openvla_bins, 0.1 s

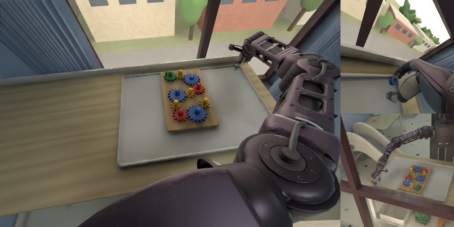R 372 -267 699, 0 51 86, 50 -74 44, 42, tips 13 12 105, 20 67 106, 5 67 105, -8 34 55, -18 33 50. Base. Camera 495, 0 -52 -86

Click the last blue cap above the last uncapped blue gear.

125 133 125 128 128 128 134 128 128 128 128 128 128 128 128 128 128 128 128 128 128 128 128 128 128
